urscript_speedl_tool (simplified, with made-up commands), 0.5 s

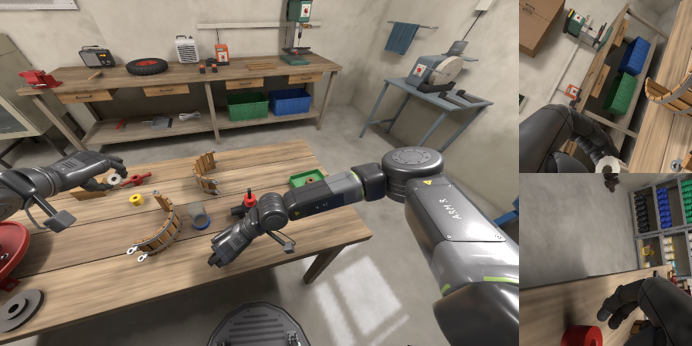R -102 540 205, -41 85 33, -63 0 -78, 50, tips 15 14 124, 24 79 125, 7 79 125, -10 40 66, -22 39 60. L -389 348 315, -18 88 45, -45 33 -83, 23, tips 14 -27 124, 24 -64 126, 6 -65 125, -10 -43 56, -22 -42 51. Base. Head -4 42. Camera 584, 0 71 70, 100 -1 0

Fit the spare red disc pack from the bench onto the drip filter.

right: speedl(in_tool([0.013, 0.001, 0.024, 0.00, 0.00, 0.00]), a=5)
right: rq_move(137)
right: set_thumb([0.000, 0.008, 0.000])
right: set_index([0.000, -0.009, 0.000])
right: set_middle([0.000, -0.008, 0.000])
right: set_ring([0.000, 0.000, 0.000])
right: set_little([0.000, 0.000, 0.000])
left: speedl(in_tool([0.000, 0.000, 0.000, 0.00, 0.00, 0.00]), a=5)
left: rq_move(235)
left: set_thumb([0.000, 0.000, 0.000])
left: set_index([0.000, 0.000, 0.000])
left: set_middle([0.000, 0.000, 0.000])
left: set_ring([0.000, 0.000, 0.000])
left: set_little([0.000, 0.000, 0.000])
set_base([0.000, 0.000, 0.000])
set_head([0.00, 0.00])
